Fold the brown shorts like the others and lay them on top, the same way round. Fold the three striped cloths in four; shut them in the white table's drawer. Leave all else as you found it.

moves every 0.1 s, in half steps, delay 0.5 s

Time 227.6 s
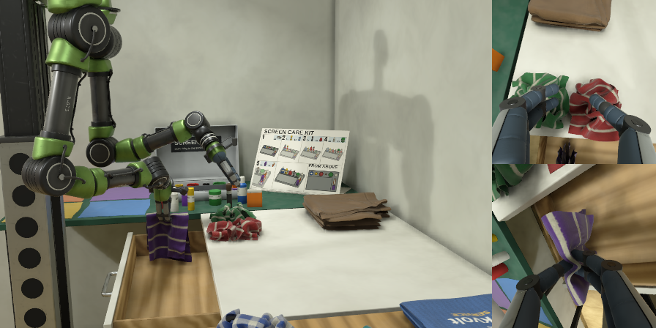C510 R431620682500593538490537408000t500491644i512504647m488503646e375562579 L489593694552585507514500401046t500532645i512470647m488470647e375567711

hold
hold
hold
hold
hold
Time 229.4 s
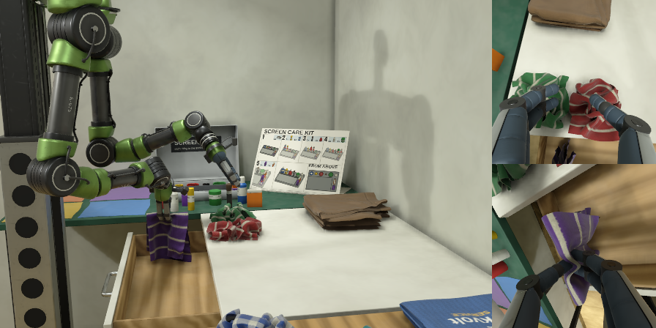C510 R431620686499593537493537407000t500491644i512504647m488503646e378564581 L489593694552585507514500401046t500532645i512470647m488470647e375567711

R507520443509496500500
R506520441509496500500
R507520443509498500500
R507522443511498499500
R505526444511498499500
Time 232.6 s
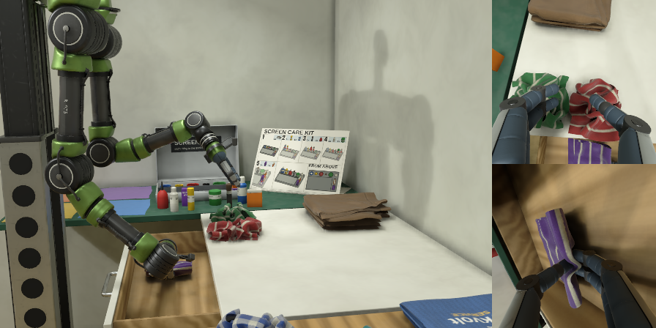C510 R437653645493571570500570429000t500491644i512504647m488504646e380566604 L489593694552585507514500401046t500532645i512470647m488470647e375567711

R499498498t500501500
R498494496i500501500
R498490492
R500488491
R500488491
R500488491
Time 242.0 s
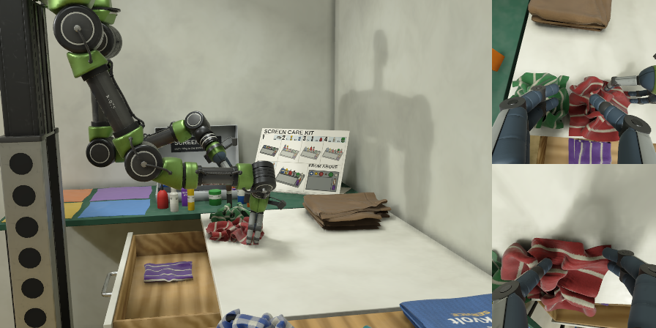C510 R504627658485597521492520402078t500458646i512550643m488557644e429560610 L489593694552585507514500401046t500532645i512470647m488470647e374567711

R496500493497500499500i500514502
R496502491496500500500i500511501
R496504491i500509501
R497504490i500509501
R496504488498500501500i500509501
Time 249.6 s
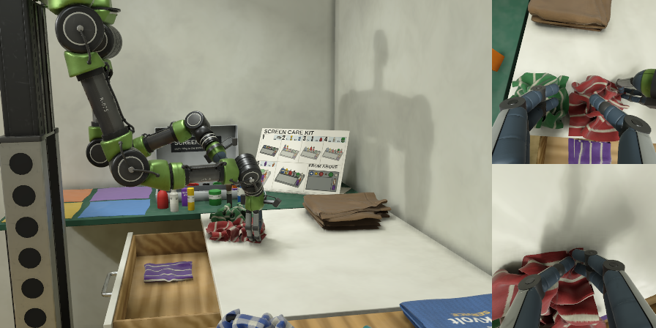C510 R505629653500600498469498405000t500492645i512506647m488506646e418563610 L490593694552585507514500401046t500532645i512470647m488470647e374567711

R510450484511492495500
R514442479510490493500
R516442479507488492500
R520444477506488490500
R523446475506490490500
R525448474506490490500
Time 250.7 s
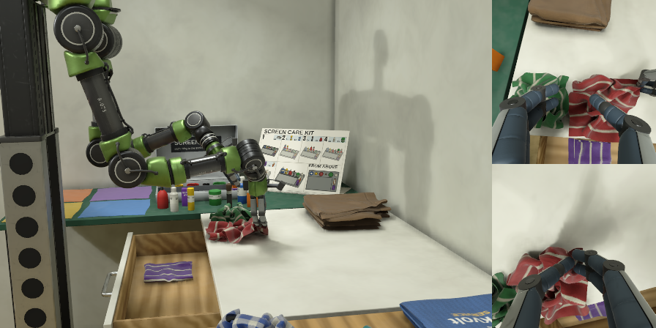C510 R510614648508599507479508403000t500492645i512506647m488506646e418564608 L489593694552585507514500401046t500532645i512470647m488470647e374567711

R538464463504490491500
R539468462504490491500
R541472462504490491500
R543474461504490491500
R543478461504490491500
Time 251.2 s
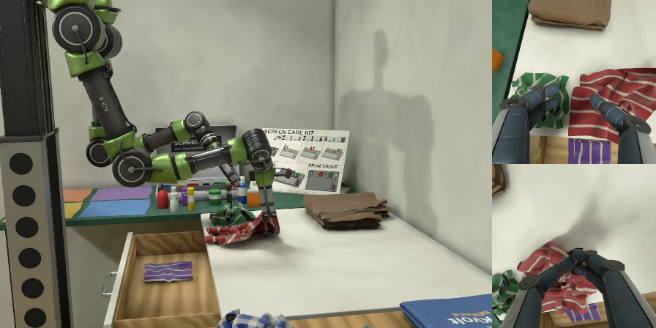C510 R517605641514598511487513402000t500492645i512506647m488506646e422563606 L490593694552585507514500401046t500532645i512470647m488470647e374567711

R545484460504490489500
R545488460504490489500
R545490460504492489500
R545492460504492491500
R545494460503492492500
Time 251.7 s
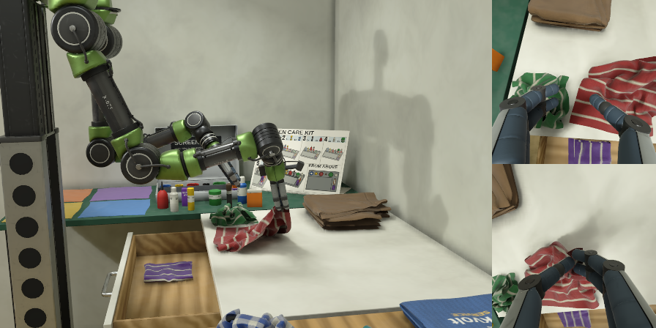C510 R526598633519597516495517402000t500492645i512506647m488506646e429560604 L490593694552585507514500401046t500532645i512470647m488470647e374567711

R539494462503494492500
R530496471502494495500
R516498483
R507496492
hold
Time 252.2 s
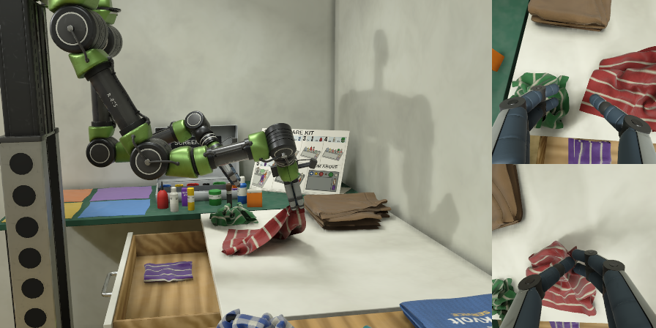C510 R536596625524595520503520402000t500492645i512506647m488506646e436557600 L489593694552585507514500401046t500532645i512470647m488470647e374567711

hold
hold
R497488499501500497500
R497478499500500496500
R496462496500500491500
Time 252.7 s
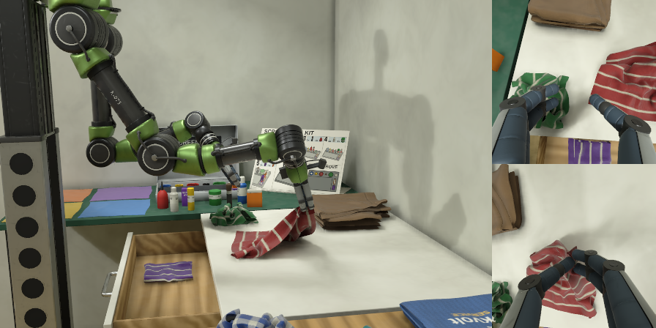C510 R542596620526594522506521402000t500492645i512506647m488506646e442554598 L490593694552585507514500401046t500532645i512470647m488470647e374567711

R495452494500500491500
R493444490499498489500
R492440488499498489500
R490442485501498488500
R489444483501498488500
R489446479498498487500
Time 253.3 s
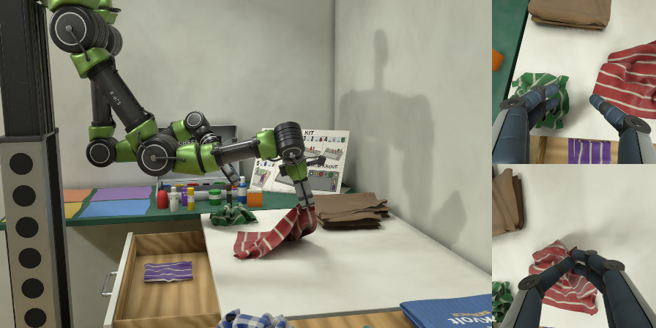C510 R542593620528593522507521402000t500492645i512506647m488506646e441554598 L490593694552585507514500401046t500532645i512470647m488470647e374567711

R486448476498496487500
R487454478499498489500
R487464479498498492500
R491478487499498494500
hold
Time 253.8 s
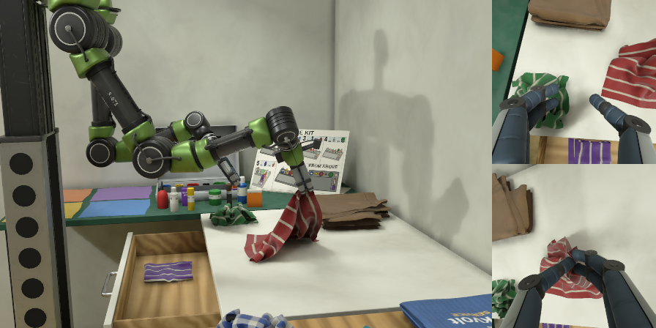C510 R540582617535591522509520403000t500492645i512506647m488506646e439555597 L490593694552585507514500401046t500532645i512470647m488470647e374567711

hold
R498498501
hold
hold
hold
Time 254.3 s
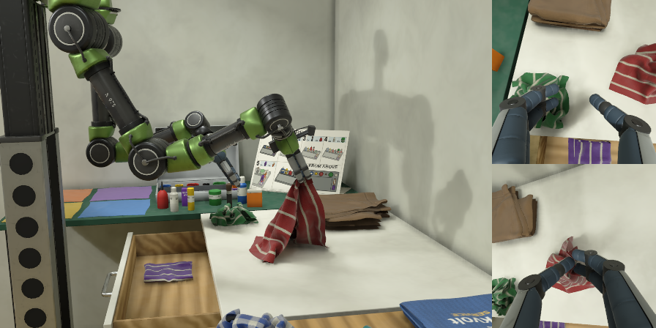C510 R538573613542588522512518402000t500492645i512506647m488505646e437556595 L489593694552585507514500401046t500532645i512470647m488470647e374567711

R487500496498502501500
R473504491496504502500
R456510484495506503500
R446514478493508504500
R442518473491510504500
R440520470491510504500
R440522470491510504500
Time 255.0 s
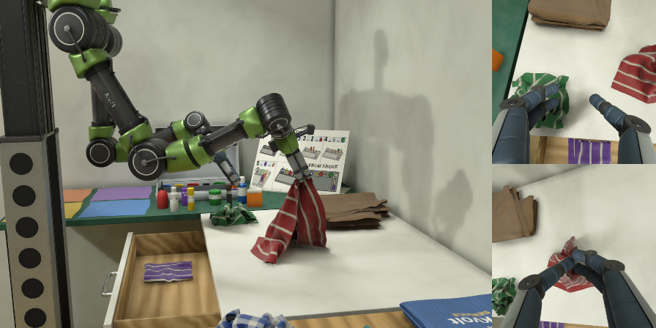C510 R538573613542588522513518402000t500492645i512506647m488505646e437556595 L490593694552585507514500401046t500532645i512470647m488470647e374567711

R441522467491510504500
R443524466491510504500
R445524465492510506500
R445526465492510506500
R445526465493512508500
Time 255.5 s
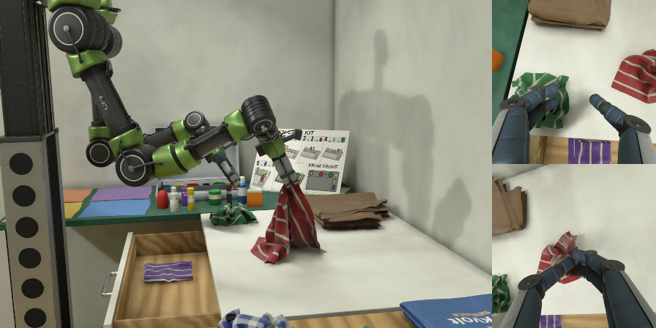C510 R528576608541590515507513401000t500492645i512506647m488505646e428561596 L489593694552585507514500401046t500532645i512470647m488470647e374567711

R447528462492512506500
R453528459494512505500
R461530453495512507500
R471532447495514507500
R481532445496514506500
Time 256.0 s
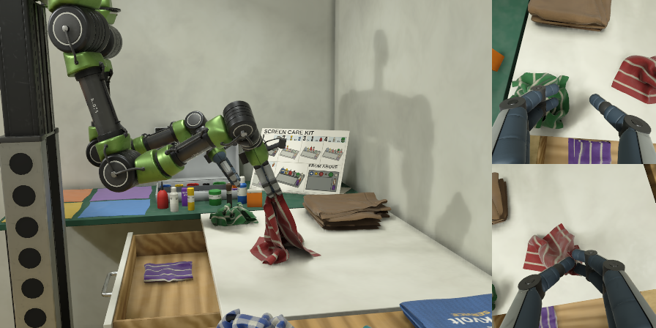C510 R518581601539592508500508400000t500492645i512506647m488505646e417564596 L489593694552585507514500401046t500532645i512470647m488470647e374567711

R488532441498514505500
R494530438500514504500
R499530436500514504500
R506528436502512504500
R511526436502512504500
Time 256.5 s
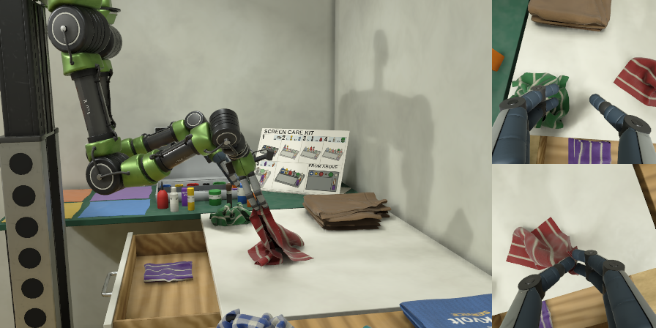C510 R507588591534594500490503401000t500492645i512506647m488505646e409566597 L489593694552585507514500401046t500532645i512470647m488470647e374567711

R519522439503510505500
R525520443503510505500
R527514451502508504500
R523512462501506502500
R515506477501504502500
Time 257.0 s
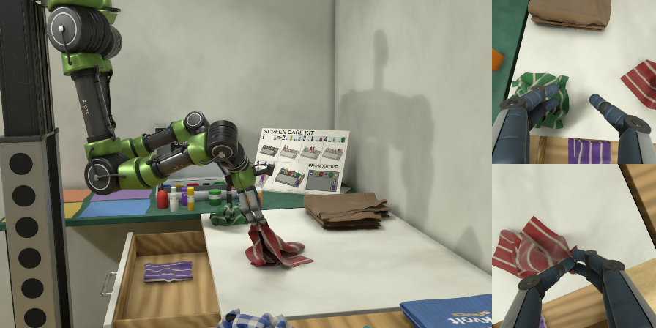C510 R507595578530595496480503402000t500492645i512506647m488505646e410566595 L490593694552585507514500401046t500532645i512470647m488470647e374567711

hold
hold
hold
hold
hold
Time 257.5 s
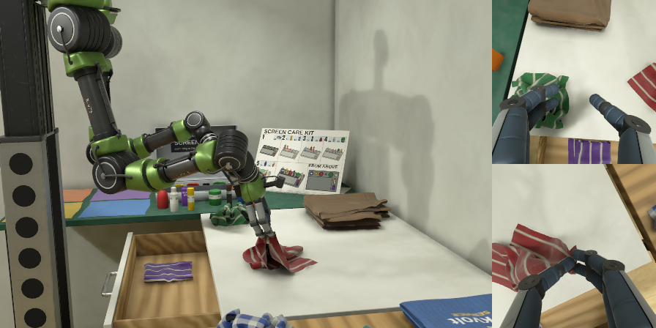C510 R512599567527596497474504404000t500492645i512506647m488505646e416564590 L490593694552585507514500401046t500532645i512470647m488470647e374567711

R497498504
B500499500
R496498506
R496498506 B501497500
R496498509 B501496500
R494498510 B501495500
R493500513 B501495500
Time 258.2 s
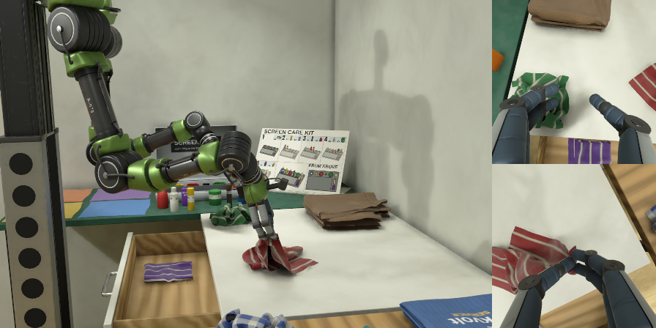C510 R513600565527596497473504404000t500492645i512506647m488505646e418563589 L490593694552585507514500401046t500532645i512470647m488470647e374567711

R492498515 B501494500
R491498518 B502493500
R492498520 B502492500
R491498522 B502491500
R491500522 B502491500
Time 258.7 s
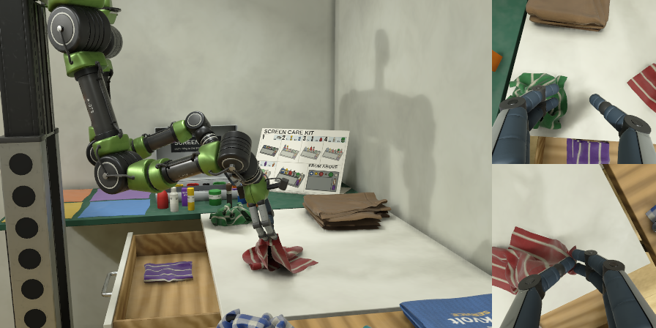C510 R513600565527596496473504404000t500492645i512506647m488505646e418563588 L490593692552585507514500401046t500532645i512470647m488470647e375567710

R487498524 B502490500
R488498526 B502489500
R488498530 B502488500
R488498530 B503488500
R487500531 B503488500
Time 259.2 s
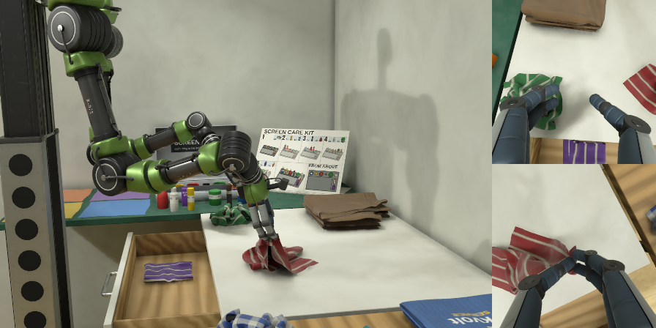C510 R513599565527596496473504404000t500492645i512506647m488505646e417564586 L492593688552585507514500401046t500532645i512470647m488470647e376567706

R486498534 B503487500
R485498537 B503486500
R485498537 B503485500
R485498537 B503485500
R485500537 B504484500
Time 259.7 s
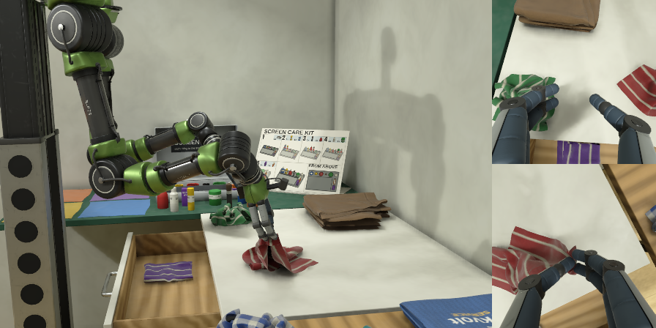C510 R513599565527596496473504404000t500492645i512506647m488505646e416565583 L494593683552585507514500401046t500532645i512470647m488470647e378567700

R484500539 B504484500
R485498541 B504484500
R483498542 B503484500
R481498543 B503483500
R481498543 B504483500
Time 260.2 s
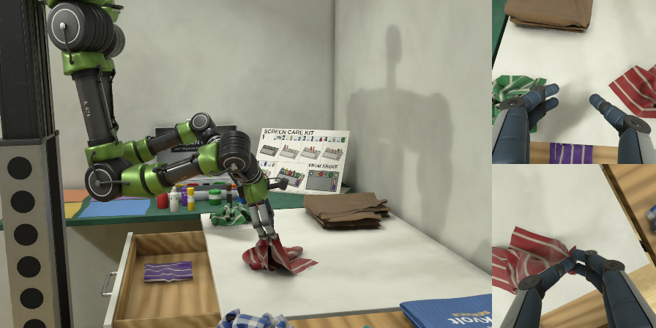C510 R513599565527596496473504404000t500492645i512506647m488505646e414566579 L496593676552585507514500401046t500532645i512470647m488470647e381567693

R481498543 B504483500
R484500544 B504483500
R484500544 B504482500
R481498543 B504482500
R481498543 B504482500
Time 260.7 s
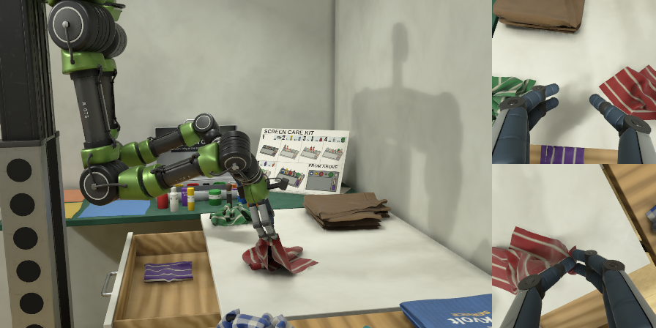C510 R513599565527596496473504404000t500492645i512506647m488505646e413567573 L500593667552585507514500401046t500532645i512470647m488470647e384567685

R481498543 B504483500
R482500545 B504483500
R484500544 B503483500
R484498544 B503483500
R481498543 B504483500
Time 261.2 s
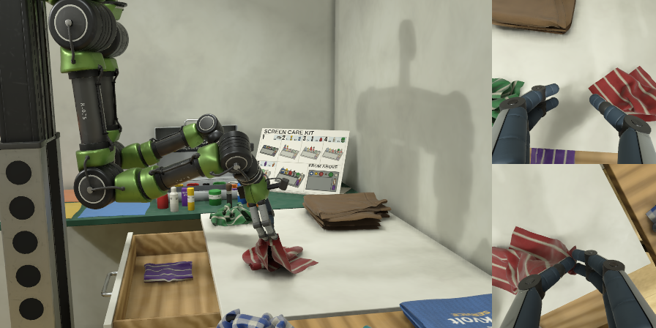C510 R513599565527596496473504404000t500492645i512506647m488505646e411567566 L503593658552585507514500401046t500532645i512470647m488470647e388567676

R482498540 B504484500
R484498539 B504484500
R484498539 B503484499
R484498539 B503484500
R483500538 B503485500
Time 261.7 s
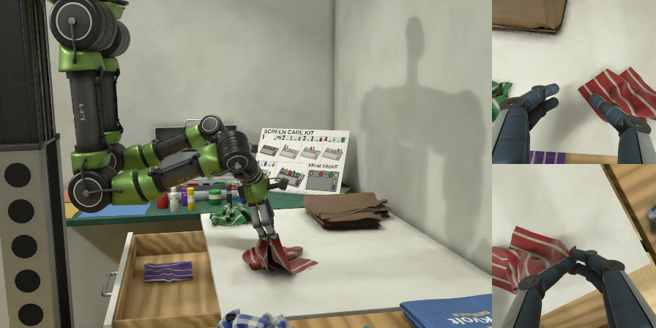C510 R513599565527596496473504404000t500492645i512506647m488505646e410567558 L506593649552585507514500401046t500532645i512470647m488470647e391567667

R485498537 B503486500
R487498536 B503486500
R487498536 B503487500
R486500534 B503487500
R487500531 B503488500
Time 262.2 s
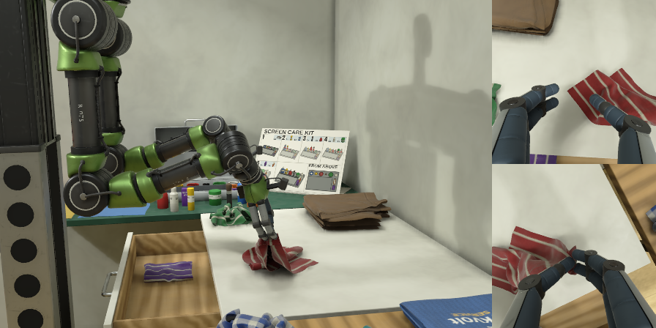C510 R513599566527596496473504404000t500492645i512506647m488505646e409567550 L509593641552585507514500401046t500532645i512470647m488470647e394567659

R487500529 B503489500
R488498526 B502490500
R488498526 B502490500
R489498523 B502490500
R490498521 B502491500
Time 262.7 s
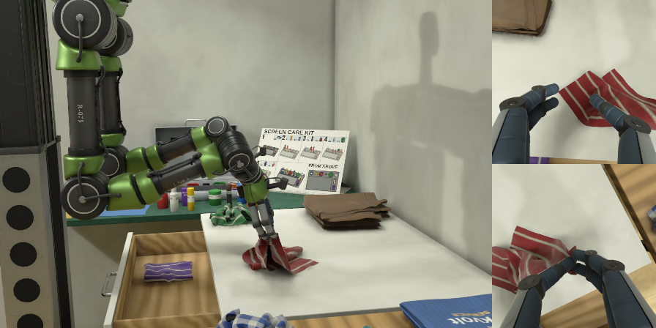C510 R513599566527596496473504404000t500492645i512506647m488505646e410567542 L512593634552585507514500401046t500532645i512470647m488470647e396567652

R492500520 B502493500
R491498518 B502494500
R491498518 B501494500
R494498514 B501495500
R494498510 B501496500
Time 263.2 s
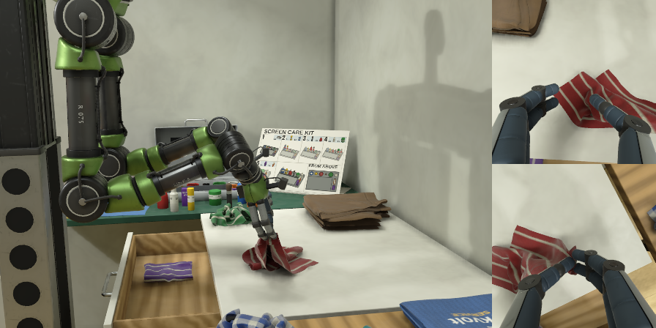C510 R513599566527596496473504404000t500492645i512506647m488505646e411567536 L514593629552585507514500401046t500532645i512470647m488470647e399567647

R496498509 B501497500
R496500506 B500497500
R496500504
hold
R496498502
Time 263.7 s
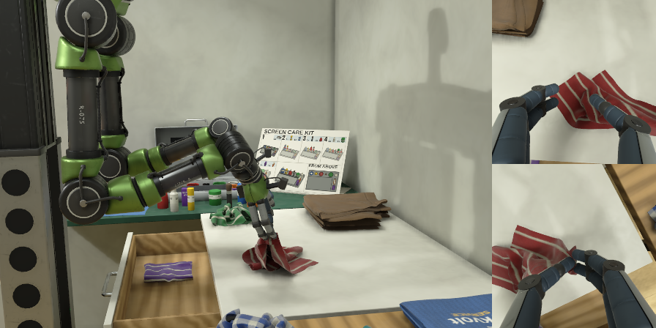C510 R513599567527596496473504404000t500492645i512506647m488505646e411567532 L515593627552585507514500401046t500532645i512470647m488470647e400567644

hold
hold
hold
hold
L500506496502506504500t500495501i500505500m500505500
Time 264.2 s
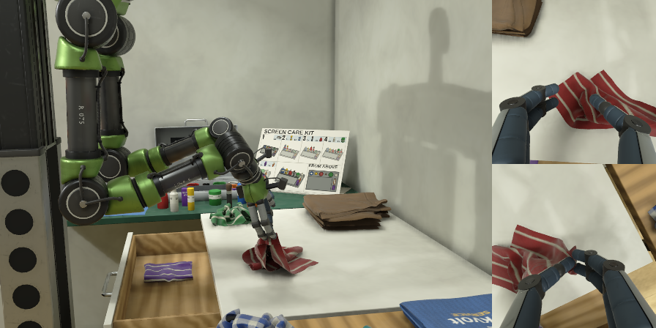C510 R512600567527596496473504404000t500492645i512506647m488505646e411567531 L515593625552585507514500401046t500532645i512470647m488470647e400567643

L504512489502512508500
L513522482504522512500t500495500
L521530476504528516500t500494498i500506499m500506499
L527534473504532516500t500499500i500501500m500501500
L529534472503532519500
L526530471503534519500
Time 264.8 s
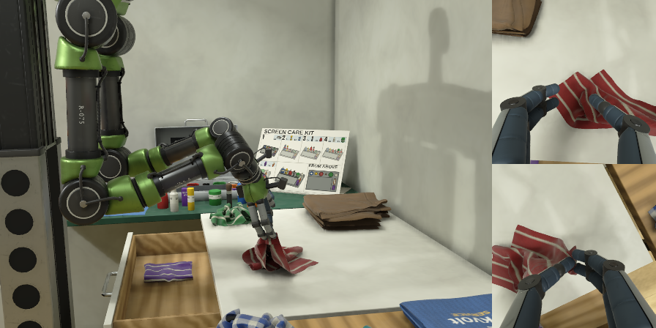C510 R512599567527596496473504404000t500492645i512506647m488505646e412567531 L515593625551585507513500401041t500530646i512472647m488472647e400567643

L526528471503534519500t500501500
L529526472502534517500i500499500
L533526472502534517500
L539526471501534515500
L547526470501536515500
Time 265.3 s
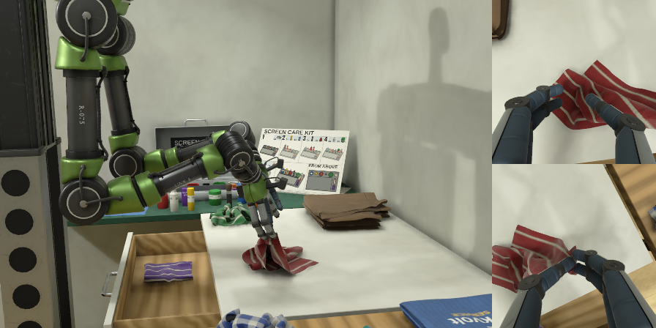C510 R512599567527596496473504404000t500492645i512506647m488505646e412567531 L520600620542591499492503400034t500526646i512476647m488475647e412567642

L553528467503534514500
L556530465504534513500
L550536462506534513500
L541538462509534513500
L524542463511532517500
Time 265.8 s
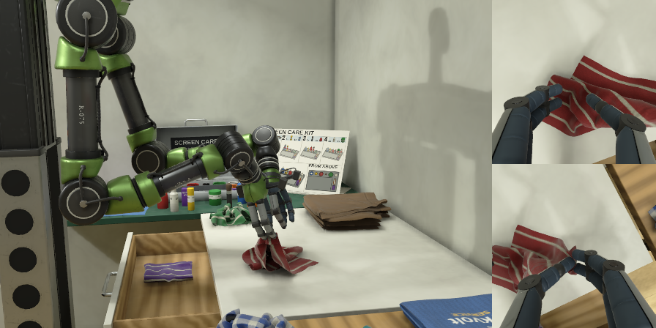C510 R512599567527596496473504404000t500492645i512506647m488505646e411567531 L527606614530595492468502405035t500527646i512475647m488475647e429564641

L513544467511530517500
L505552470511526517500
L504558476511520513500
L504556485510514506500
L503548492509506500500
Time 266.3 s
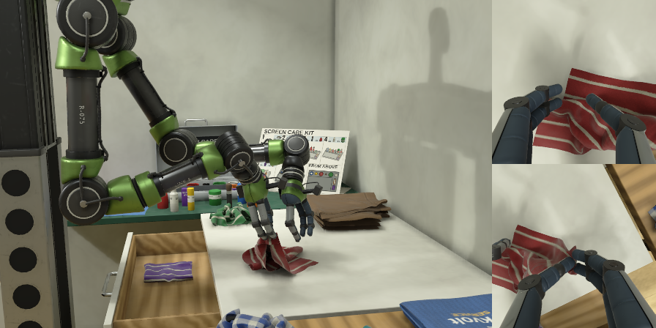C510 R512599567527596496473504404000t500492645i512506647m488505646e411567531 L537614606517598490445501417035t500527646i512474647m488475647e450555637

L501530497
L498514501
hold
L496500502
hold
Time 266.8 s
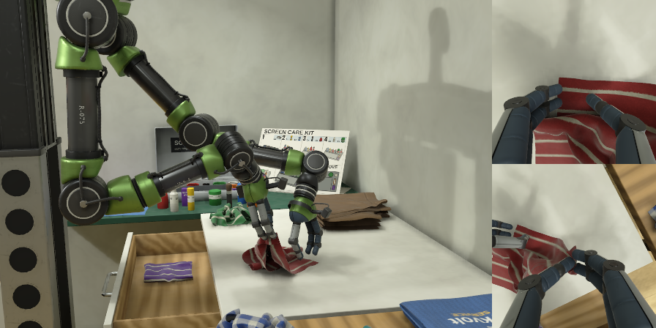C510 R512599567527596496473504404000t500492645i512506647m488505646e411567531 L539625601506600496432501426035t500527646i512474647m488475647e466543631

hold
L498500501
L498502501
L498504501
L498504501
L498504501
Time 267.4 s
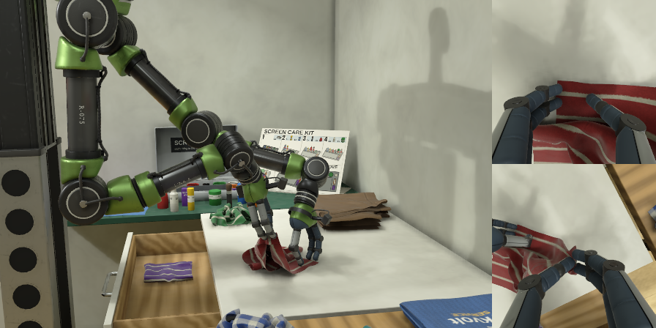C510 R512599567527596496473504404000t500492645i512506647m488505646e411567531 L539628601507600498432503426035t500527646i512474647m488475647e468541630

L498504501
Lm500499500
hold
hold
Lm500499500
hold
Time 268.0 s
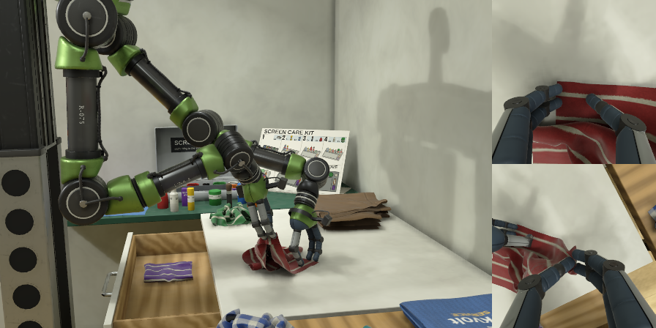C510 R512599567527596496473504404000t500492645i512506647m488505646e411567531 L540629601507600497432503426035t500527645i512474647m488475647e469540630

hold
Lt500496500i500505500m500505500
L495502498
Lt500496500i500505500
L494502496t500496500i500506500m500505500
L494504496t500496500i500505500m500505500
L493504495t500496500i500506500
L491504496t500496500i500506499m500504500
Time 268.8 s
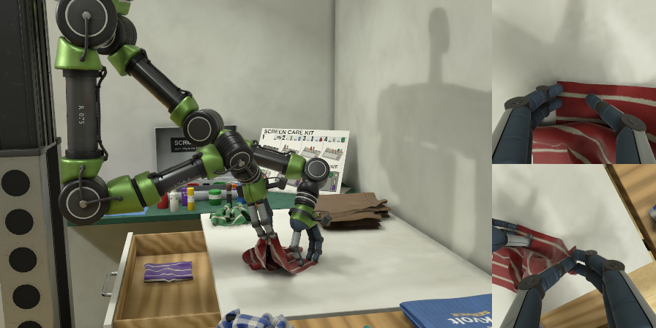C510 R512599567527596496473504404000t500492645i512506647m488505646e411567531 L540629601507600497432503426034t500526645i512475647m488475647e469540630

Lt500496501i500506500m500504501
L492502497t500496501i500505500m500504501
L491504496t500496500i500505500m500504500
L491506496t500495500i500505500m500506500
L491506496t500495500i500505500
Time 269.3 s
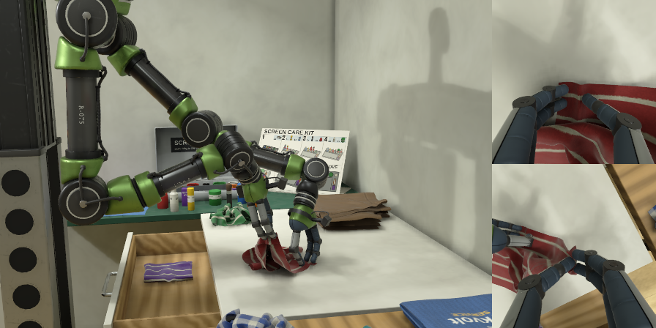C510 R512599567527596496473504404000t500492645i512506647m488505646e411567531 L539629600507600497432503426019t500520645i512484647m488483646e468541630

L491504496t500495500i500505500m500505500
Lt500495500i500505500m500505500
L492504497t500495500i500506500m500505500
Lt500495500m500505500
Lt500494500m500505500
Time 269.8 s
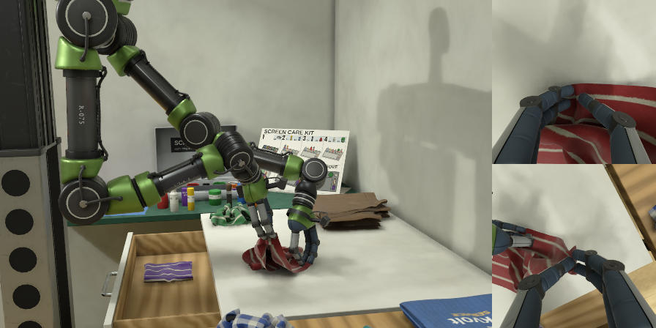C510 R512599567527596496473504404000t500492645i512506647m488505646e411567531 L538629599507600498432503426007t500514645i512492647m488489646e467542630

L496506500t500498500m500505500
Lt500492496i500508496m500506497
L496506502t500480489i500518491m500516492
Lt500469480i500526484m500523486
Lt500467478i500528483m500525485
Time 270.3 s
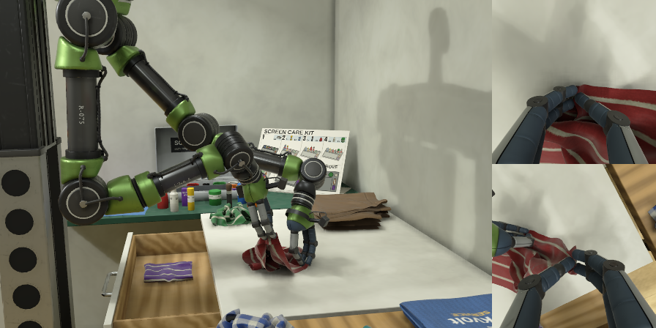C510 R512599567527596496473504404000t500492645i512506647m488505646e411567531 L537629598507600498432503426000t500510646i512496648m488494647e466543629

hold
Lt500469479
hold
hold
L496502500
hold
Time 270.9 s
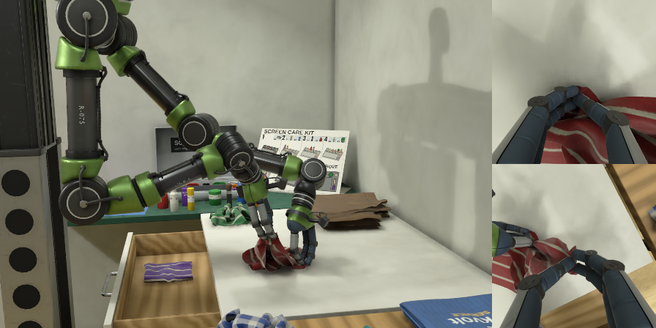C510 R512599567527596496473504404000t500492645i512506647m488505646e411567531 L537629598507600497432503426000t500507645i512498647m488498646e466543629

L496502502t500474483i500522486m500518489
L497502504t500493494i500502495m500501497
L498502505t500514500i500484499m500482501
L501502506t500520501i500477500m500481501
L503500505t500523503i500475501m500475502
L503500505t500516502i500486501m500479501
L501502506t500512501m500483500
L501502506m500489500
L500502504t500503500i500501500m500497500
L500502504t500491498i500506498m500509499
